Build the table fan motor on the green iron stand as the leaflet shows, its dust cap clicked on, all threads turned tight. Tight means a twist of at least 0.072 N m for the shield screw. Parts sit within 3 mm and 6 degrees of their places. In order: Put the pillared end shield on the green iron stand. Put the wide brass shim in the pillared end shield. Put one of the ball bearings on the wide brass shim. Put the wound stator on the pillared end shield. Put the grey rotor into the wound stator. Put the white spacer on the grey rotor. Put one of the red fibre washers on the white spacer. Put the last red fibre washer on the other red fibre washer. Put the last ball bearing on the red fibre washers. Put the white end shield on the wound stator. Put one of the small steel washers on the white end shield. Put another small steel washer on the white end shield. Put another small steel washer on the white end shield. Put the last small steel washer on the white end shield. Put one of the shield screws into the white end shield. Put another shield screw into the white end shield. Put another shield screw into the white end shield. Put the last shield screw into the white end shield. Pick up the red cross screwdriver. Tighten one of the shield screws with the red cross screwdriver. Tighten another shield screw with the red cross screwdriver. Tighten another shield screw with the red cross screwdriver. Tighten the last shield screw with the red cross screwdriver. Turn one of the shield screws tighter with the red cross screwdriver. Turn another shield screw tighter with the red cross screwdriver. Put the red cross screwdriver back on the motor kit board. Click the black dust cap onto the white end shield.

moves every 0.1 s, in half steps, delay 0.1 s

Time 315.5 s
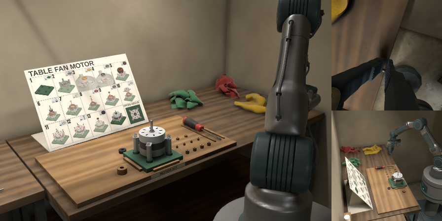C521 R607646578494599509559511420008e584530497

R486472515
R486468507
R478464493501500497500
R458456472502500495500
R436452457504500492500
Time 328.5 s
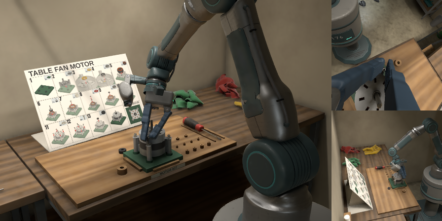C521 R481622500481582445402487515007e535513470

hold
hold
R501500497
R501502497
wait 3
R502496499
hold
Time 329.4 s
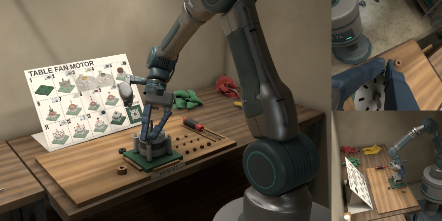C521 R481622500481582445402487515007e535513470

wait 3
R503498497
hold
R504498499
R502498499
hold
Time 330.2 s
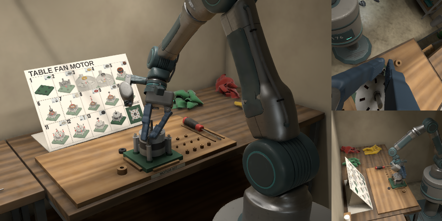C521 R481622499481582445402487515007e535512470

R501500497
hold
R502502499
hold
hold
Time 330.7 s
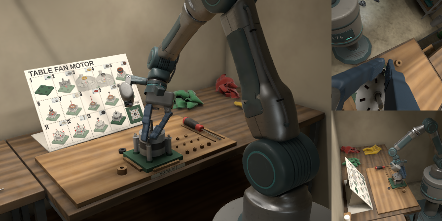C521 R482622500481582445402487515007e535513470

hold
R501498497
hold
R501500497
R499502498
R499504498
hold
R502502499
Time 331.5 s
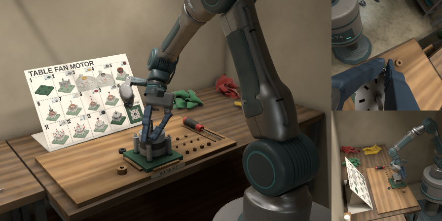C521 R481623499481582445402487515007e535513471

R502504499
hold
hold
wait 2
R501502497
hold
